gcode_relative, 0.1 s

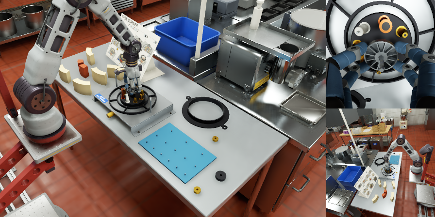R 741 -5 116, -1 0 -100, 26 97 0, 41, tips 19 -28 146, 18 30 146, -18 29 146, -18 -27 146. Base. Camera 31 -988 1012, 52 55 -65, 74 -67 3

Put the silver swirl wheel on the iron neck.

G91 G1 X0.0 Y0.0 Z0.0 A0.0 B0.0 C0.0 S42.0
